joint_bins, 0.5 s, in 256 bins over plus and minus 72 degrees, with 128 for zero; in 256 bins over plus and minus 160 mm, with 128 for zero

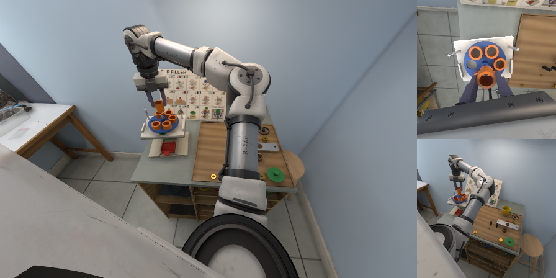R joints -8 113 -88 77 -68 97 50, 614 431 1066, 0 -1 -100, 60 -80 0, 38. Torso joints 609. Base. Camera 242 33 1400, 61 28 -74, 41 -91 0

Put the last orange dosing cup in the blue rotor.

118 122 122 126 124 122 135 69 128 128 128 128
